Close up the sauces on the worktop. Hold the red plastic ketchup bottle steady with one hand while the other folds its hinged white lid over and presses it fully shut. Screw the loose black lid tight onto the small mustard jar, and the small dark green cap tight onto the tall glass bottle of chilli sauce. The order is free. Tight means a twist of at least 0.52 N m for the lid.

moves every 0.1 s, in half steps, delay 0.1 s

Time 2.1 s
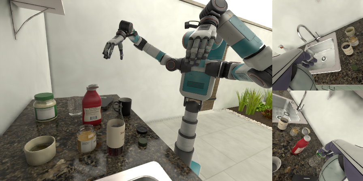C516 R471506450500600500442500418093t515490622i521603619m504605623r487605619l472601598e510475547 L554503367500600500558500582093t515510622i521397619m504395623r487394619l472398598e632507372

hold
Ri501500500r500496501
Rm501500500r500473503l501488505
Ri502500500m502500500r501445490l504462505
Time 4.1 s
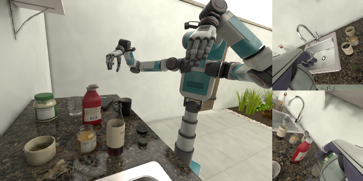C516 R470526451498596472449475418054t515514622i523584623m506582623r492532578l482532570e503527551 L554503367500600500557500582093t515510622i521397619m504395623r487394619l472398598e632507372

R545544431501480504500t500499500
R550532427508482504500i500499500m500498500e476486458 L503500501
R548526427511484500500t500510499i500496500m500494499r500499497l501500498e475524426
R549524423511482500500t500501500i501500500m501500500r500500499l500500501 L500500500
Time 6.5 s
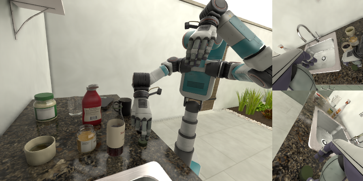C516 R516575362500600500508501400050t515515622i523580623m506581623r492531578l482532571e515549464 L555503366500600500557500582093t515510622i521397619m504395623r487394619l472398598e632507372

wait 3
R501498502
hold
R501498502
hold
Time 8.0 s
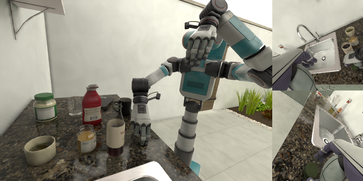C516 R516581362501600500509500400050t515515622i523580623m506581623r492531578l482532571e516552465 L554503366500600500558500582093t515510622i521397619m504395623r487394619l472398598e632507372

R500514500
R500508500
hold
hold
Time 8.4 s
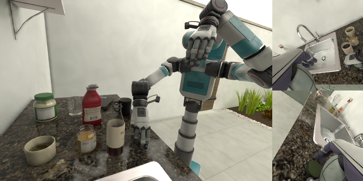C516 R516585362501600500509500400050t515515622i523580623m506581623r492531578l482532571e517553466 L555503366500600500558500582093t515510622i521397619m504395623r487394619l472398598e632507372

Rt500502500i500499500m500498500
Rt500505500i500495500m500495500
hold
Ri500495500m500495500
Ri500495500m500495500
Ri500495500m500495500
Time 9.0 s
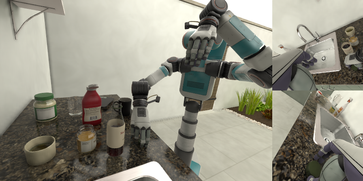C516 R517585362501600500509500400041t515519622i523576623m506575623r492531578l482532571e517553466 L555503366500600500558500582093t515510622i521397619m504395623r487394619l472398598e632507372

Rt500502500i500495500m500495500
Rt500504500i500494500m500495500
Ri500494500m500495500
Rt500501500i500499500m500499500
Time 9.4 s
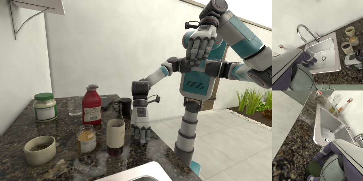C516 R517585362501600500509500400034t515520622i524570623m506570623r492531578l482532571e517553466 L555503366500600500558500582093t515510622i521397619m504395623r487394619l472398598e632507372

Rt500508498i500497499m500497499r500499498l501500499
Rt501515496i499494498m500495497r500499496l502499497
Rt501518495i499491498m500492497l502499496
Rr500499496l502499496
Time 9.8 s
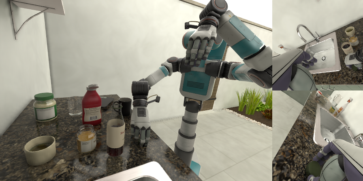C516 R516585362501600500509500400033t515521622i524569623m506569623r492531578l482532570e517553466 L555503366500600500558500582093t515510622i521397619m504395623r487394619l472398598e632507372

Ri499490499m500491498r500499496l502499496
Rt502517496r500499496l501499496
Rr500499496l501499496
Ri498491498r500499496l501500497
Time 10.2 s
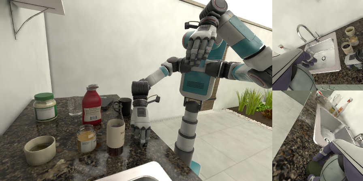C516 R516585362501600500509500400031t515522622i524568623m506568623r492530573l483530564e517553466 L555503366500600500558500582093t515510622i521397619m504395623r487394619l472398598e632507372

Rm500492497r500499496l501500497
Rr500499496
hold
R501498502r500500496l500501499 Lt500499500i500501500m500502500r500502500l500501501
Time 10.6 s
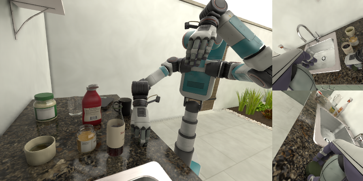C516 R516585362501600500509500400031t515522622i524568623m506568623r492528569l484529560e517553466 L555503366500600500558500582093t515510622i521397619m504395623r487394619l472398598e632507372

R501488502 L497504499501498504500t500495501i500502501m500501500
R501476502 L493508498503496508500t500499500i500501500m500501500r500501500e509504497
R501456504r499500497l500501499 L487518494502494512500t500495501i500502501m500501500e523502494
R502438510 L480526492504492518500t500501499i500499500e529506492
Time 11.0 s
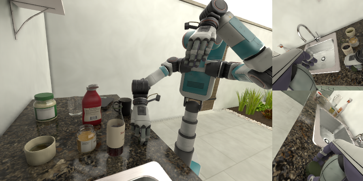C516 R517582363501600500509500400031t515522622i524568623m506568623r492529566l483530558e516553466 L554505366497600501556501583093t515507622i521398620m504396623r488396619l472400599e633508372

R504424528 L473534491507490525500i500499500e529520492
R508428550 L467544486508486529500i500499500e517542494
R507416561 L465546485508486533500e516556496
R511416571 L464548489508486533500t500501500
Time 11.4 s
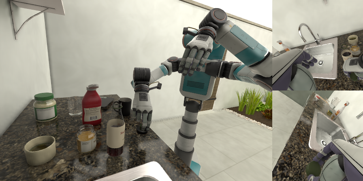C516 R517570367500600500509500400031t516522622i524568623m506568623r492528565l483531557e512548469 L548511364483598504551505586093t515507622i521398619m504397623r488396619l472400599e637512371

R511414571 L466546487508486533500
R512416570 L467548484510484533500
R511416571 L467548484510484533500
R506416570 L466548487507486531500
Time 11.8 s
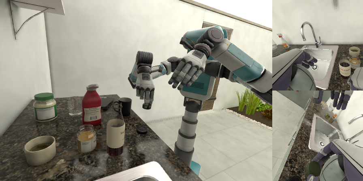C516 R519552382500600499509499400031t516522622i524568623m506568623r492528565l483531557e505544477 L539521361459591507539510591093t515508622i521398619m504397623r488396619l472400599e639525371

R494416570 L464548488507486531500
R476418568 L462548488508486533500
R452426562 L462548488508486533500e498558518
R432436552 L462550488510484533500
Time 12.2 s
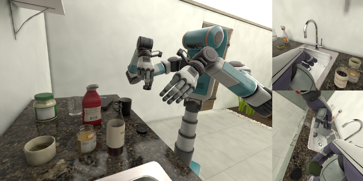C516 R518532399500600499509499400031t516522622i524568623m506568623r492528565l483531557e500537483 L530532357435576507524512596093t515508622i521398619m504397623r488396619l472400599e640539374

R415450541 L464550488509484531500
R403462531 L464550488507486531500
R398470524 L464550488508486533500
R397474522 L464550488508484533500
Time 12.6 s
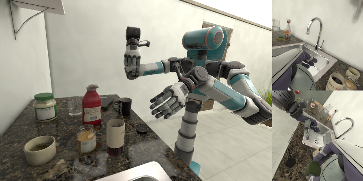C516 R500521408501600500509500400031t516522622i524568623m506568623r492528565l483531557e496529490 L521543355418558503511510599093t515508622i521398619m504397623r488396619l472400599e638552380

R397474520 L462548488507484531500e474554546
R401474519 L462548490509486531500e470548547
R412476517 L469540490508488527500e472542546
R427482516 L476534492506488523500e473534542
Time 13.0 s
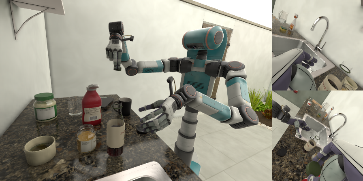C516 R478515412501600500509500400031t516522622i524568623m506568623r492528565l483531557e495522491 L512553352407537497498504600093t515508622i521398619m504397623r488396619l472400599e633564390

R449486512 L483522495504492516500e479524531
R470492506 L490514497501496508500e486514520
R490496502 L497506499501498504500e493506509
L500500500e497502503
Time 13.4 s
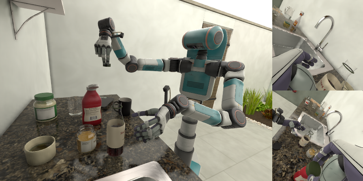C516 R465512415501600500509500400031t516522622i524568623m506568623r492528565l483531557e495516489 L507558350404525492492500600093t515508622i521398619m504397623r488396619l472400599e628569397

hold
hold
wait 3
L502496499
hold
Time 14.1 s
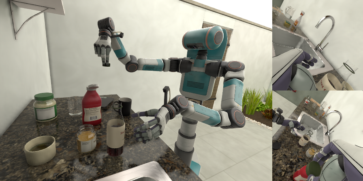C516 R465512415501600500509500400031t516522622i524568623m506568623r492528565l483531557e495516489 L507558350403525492492500600093t515508622i521398619m504397623r488396619l472400599e628570397

hold
hold
L494502500
L485506501
L472514499498498501500
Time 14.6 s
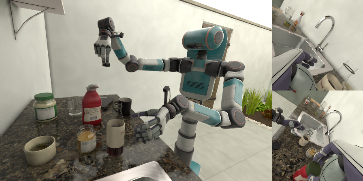C516 R465512415501600500509500400031t516522622i524568623m506568623r492528565l483531557e495516489 L507558350403525492492500600093t515508622i521398619m504397623r488396619l472400599e627569397

L463518498
L457516499
L457512499t500497500i500501500m500502500r500502500l500501501
L459510498t500494500i500504501m500505500r500505500l500503502e460478508
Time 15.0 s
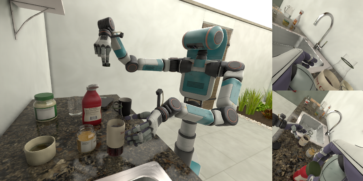C516 R465512415501600500509500400031t516522622i524568623m506568623r492528565l483531557e495516489 L499562349403524491491501600093t515508622i521398619m504397623r488396619l472400599e620568400

L463504496t500494500i500503501m500505500
L475500501t500496500m500505500r500505500l500503502
L481498500e483484500
R499500498 Li500503501e492488496
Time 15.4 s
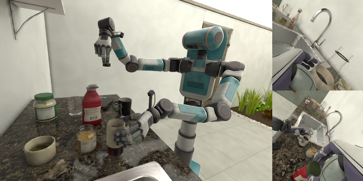C516 R466512415501600500509500400031t516522622i524568623m506568623r492528565l483531557e495516489 L492563349403524491491501600086t515502622i521401620m504402623r488401620l472403601e612564402

R499500498 L495498498t500496500i500501500
Lt500491501i500503501m500502500
Lt500499500i500501500r500501500l500501501
Lt500498500i500504501m500505500r500504500l501504502
